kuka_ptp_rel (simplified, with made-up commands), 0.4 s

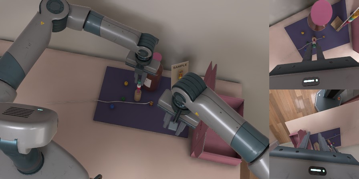R joints 118 52 -90 131 -63 95 -100, 416 -236 416, 0 0 -100, 0 100 0, 36. L joints 94 14 -105 87 95 -76 83, 626 6 179, -1 0 -100, 18 -98 0, 16. Torso joints 762. Base. Camera -25 -303 1411, 43 22 -88, 55 -83 7

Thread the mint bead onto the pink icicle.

R: PTP_REL {A1 0.02, A2 0.02, A3 0.01, A4 0.05, A5 0.01, A6 -0.01, A7 0.03}
L: PTP_REL {A1 -0.88, A2 -0.17, A3 -0.21, A4 -0.37, A5 -0.69, A6 0.35, A7 -0.03}
L: GRIP(38.4)
